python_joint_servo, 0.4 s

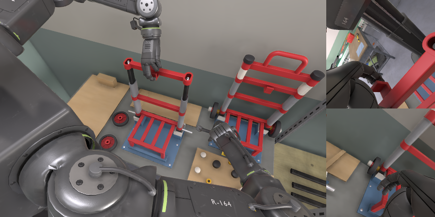R joints 61 57 -100 96 35 -31 64, 511 -256 194, -5 9 -99, 99 15 -3, 54, tips 13 6 104, 20 72 105, 5 72 105, -8 34 56, -18 33 50. L joints 100 28 -103 95 133 -71 -108, 440 10 451, 19 -24 -95, 93 36 10, 43, tips 12 -10 105, 19 -66 105, 5 -66 105, -8 -36 47, -18 -35 43. Torso joints 890. Base. Camera 110 -309 890, 43 36 -83, 65 -76 0
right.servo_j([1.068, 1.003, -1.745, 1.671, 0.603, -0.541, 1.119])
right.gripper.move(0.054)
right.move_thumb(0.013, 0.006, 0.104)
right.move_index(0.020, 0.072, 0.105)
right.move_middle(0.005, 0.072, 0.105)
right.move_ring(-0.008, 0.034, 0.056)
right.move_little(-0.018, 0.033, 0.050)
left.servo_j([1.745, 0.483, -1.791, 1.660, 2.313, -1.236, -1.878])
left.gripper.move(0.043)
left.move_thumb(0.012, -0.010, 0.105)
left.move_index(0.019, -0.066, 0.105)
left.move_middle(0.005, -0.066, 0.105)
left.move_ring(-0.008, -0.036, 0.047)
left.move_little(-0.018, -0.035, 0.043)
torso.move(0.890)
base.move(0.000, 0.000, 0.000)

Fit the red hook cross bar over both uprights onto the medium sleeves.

right.servo_j([1.073, 1.006, -1.746, 1.677, 0.608, -0.545, 1.116])
right.move_ring(-0.009, 0.034, 0.056)
left.servo_j([1.684, 0.463, -1.853, 1.646, 2.269, -1.168, -1.917])
left.gripper.move(0.028)
left.move_thumb(0.014, -0.029, 0.101)
left.move_index(0.018, -0.057, 0.104)
left.move_middle(0.005, -0.057, 0.103)
left.move_ring(-0.008, -0.037, 0.047)
torso.move(0.888)
